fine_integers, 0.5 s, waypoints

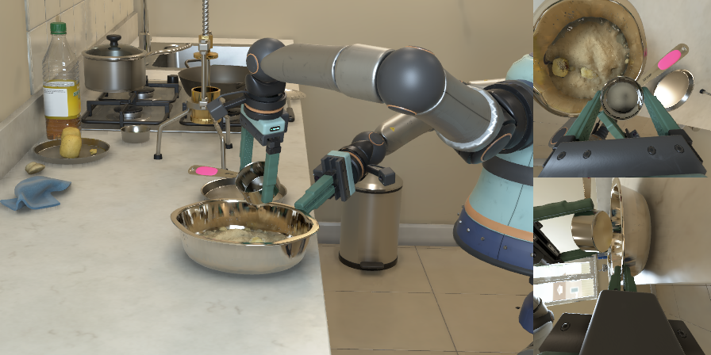R 270 392 967, -17 96 -23, -3 -24 -97, 4. L 329 447 1008, 23 -12 -97, 94 -24 25, 69. Camera -665 1410 1474, 67 -67 -31, -70 -71 2
27037,39220,96685,-18061,-922,1793,414,32877,44747,100813,23012,17623,1548,6947

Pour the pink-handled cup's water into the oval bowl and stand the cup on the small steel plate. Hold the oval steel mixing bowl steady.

27045,39191,96707,-18090,-850,1852,0,36969,41809,100702,25971,13436,3121,6001
